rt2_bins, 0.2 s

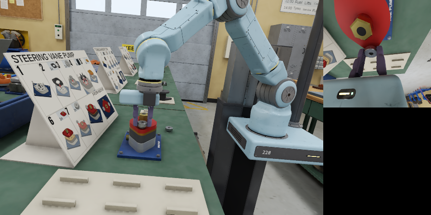R 335 -497 101, 1 1 -100, -8 100 1, 27. Camera 906 -478 312, -96 3 -28, 0 100 9

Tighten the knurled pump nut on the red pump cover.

0 132 127 127 128 127 41 255
